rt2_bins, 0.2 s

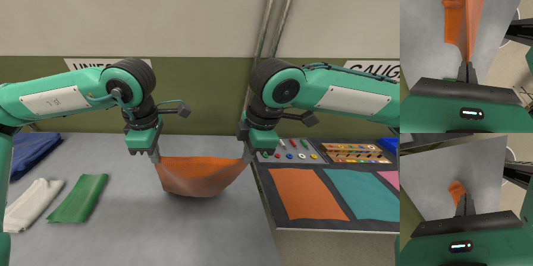R 381 -132 1147, -1 1 -100, -100 1 1, 3. L 382 124 1148, 0 0 -100, -100 1 0, 3. Base. Head 0 40. Camera 140 0 1441, 76 0 -64, 0 -100 0

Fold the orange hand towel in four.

0 127 129 128 128 128 128 255 127 128 128 128 128 128 255 128 128 128 128 128
